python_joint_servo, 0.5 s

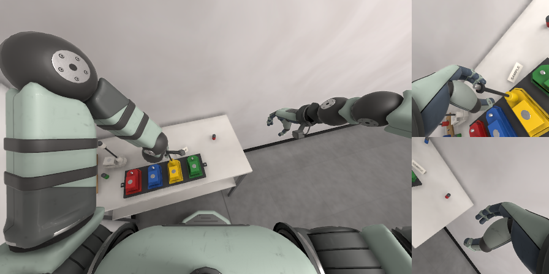R joints 169 48 6 126 24 -7 -53, 450 -271 1131, 0 0 -100, 91 42 0, 43, tips 13 11 104, 20 67 106, 6 67 105, -8 34 55. L joints 133 2 23 135 39 29 37, 421 181 989, -2 1 -100, -95 -30 2, 31, tips 13 -18 104, 20 -61 105, 5 -61 105, -8 -34 55. Torso joints 834. Base. Head 0 56. Camera 125 -1 1555, 56 0 -83, 0 -100 0
right.servo_j([2.944, 0.836, 0.100, 2.204, 0.411, -0.126, -0.930])
right.gripper.move(0.043)
right.move_thumb(0.013, 0.011, 0.104)
right.move_index(0.020, 0.067, 0.106)
right.move_middle(0.006, 0.067, 0.105)
right.move_ring(-0.008, 0.034, 0.055)
left.servo_j([2.314, 0.030, 0.394, 2.352, 0.679, 0.512, 0.647])
left.gripper.move(0.031)
left.move_thumb(0.013, -0.018, 0.104)
left.move_index(0.020, -0.061, 0.105)
left.move_middle(0.005, -0.061, 0.105)
left.move_ring(-0.008, -0.034, 0.055)
torso.move(0.834)
base.move(0.000, 0.000, 0.000)
head.move(-0.001, 0.977)

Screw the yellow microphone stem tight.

right.servo_j([2.942, 0.835, 0.103, 2.203, 0.410, -0.126, -0.928])
right.gripper.move(0.044)
right.move_ring(-0.008, 0.034, 0.056)
left.servo_j([2.235, -0.168, 0.524, 2.007, 0.976, -0.291, 1.534])
left.gripper.move(0.032)
left.move_thumb(0.013, -0.018, 0.105)
left.move_index(0.020, -0.062, 0.105)
left.move_middle(0.005, -0.062, 0.105)
